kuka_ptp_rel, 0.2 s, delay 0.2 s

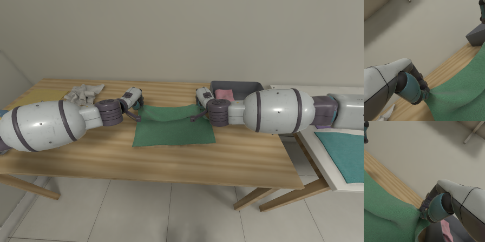R joints 107 46 -106 117 2 -64 93, 772 -99 898, 49 0 -87, 86 16 48, 0, tips 20 49 154, 30 64 154, 5 64 156. L joints 92 61 -87 117 3 -51 79, 771 225 898, 48 1 -88, -86 17 -48, 0, tips 20 -46 153, 30 -56 153, 6 -64 155. Torso joints 443. Base. Head 0 49. Camera 212 0 1395, 66 0 -75, 0 -100 0

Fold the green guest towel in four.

R: PTP_REL {A1 0.04, A2 0.33, A3 0.04, A4 0.28, A5 -0.01, A6 0.04, A7 -0.09}
R: GRIP(0.1)
L: PTP_REL {A1 -0.09, A2 0.26, A3 0.07, A4 0.53, A5 -0.06, A6 -0.27, A7 0.01}
